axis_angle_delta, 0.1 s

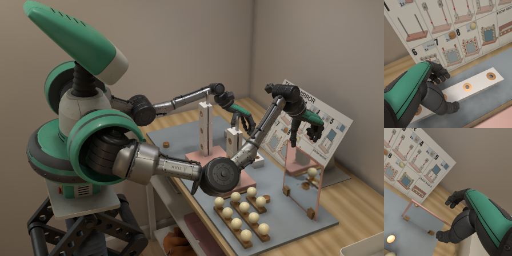R 674 -202 278, -1 -2 -100, 100 5 -2, 65, tips 15 7 125, 24 86 125, 6 86 125, -10 40 66, -21 39 60. L 687 197 91, -12 -36 -92, -99 8 10, 60, tips 15 -10 124, 21 -85 126, 4 -84 125, -12 -85 121, -27 -84 111. Base. Camera -149 -1183 1026, 35 80 -49, 91 -41 -2

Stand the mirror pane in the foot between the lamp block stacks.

right position: 0.9 -0.5 -1.9; rotation: 0.15 0.32 -0.94 3.2; gripper: 6.5; thumb: 0.0 0.0 0.0; index: 0.0 0.1 0.0; middle: 0.0 0.0 0.0; ring: 0.0 0.0 -0.1; little: 0.0 0.0 0.0
left position: 0.0 0.0 0.0; rotation: 0.50 -0.86 -0.11 0.1; gripper: 6.0; thumb: 0.0 0.1 0.0; index: 0.0 0.0 0.0; middle: 0.0 0.0 0.0; ring: 0.0 0.0 0.0; little: -0.1 -0.4 -0.1
base: 0.0 0.0 0.0
